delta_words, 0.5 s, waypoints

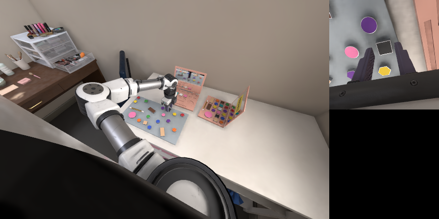R 31 586 481, 1 100 1, 57 -1 82, 36. Base. Camera 621, 0 78 62, 100 0 0

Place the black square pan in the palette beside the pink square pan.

R right 1 down 9 away 1 tipaway 0 B500500500
